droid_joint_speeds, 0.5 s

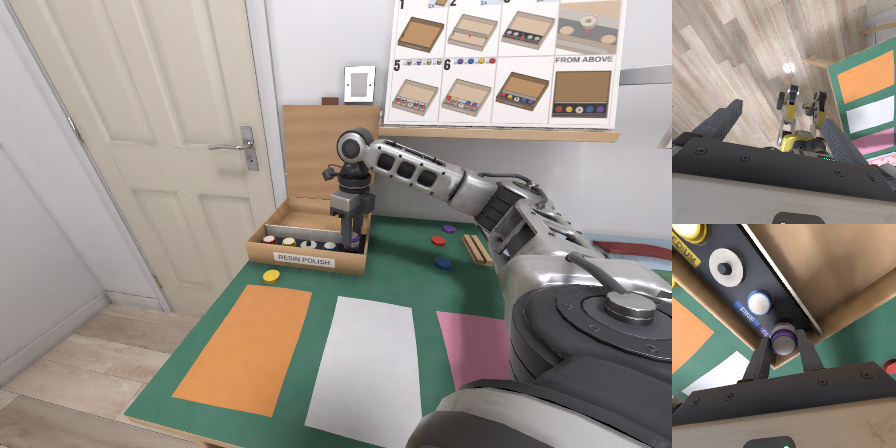R joints 74 71 -58 100 88 -107 15, 415 -389 77, 0 0 -100, 21 -98 0, 35. L joints -10 146 46 86 147 -110 35, 329 234 378, 0 0 -100, 0 -100 0, 110. Torso joints 272. Base. Head -42 30. Camera 107 -61 370, 64 -58 -50, -67 -74 0

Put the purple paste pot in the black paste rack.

[-0.03, 0.01, -0.01, 0.01, -0.01, 0.03, -0.01, 0.74, 0.00, 0.00, 0.00, 0.00, 0.00, 0.00, 0.00, 0.00, 0.000, 0.000, 0.000, 0.000, 0.00, 0.00]
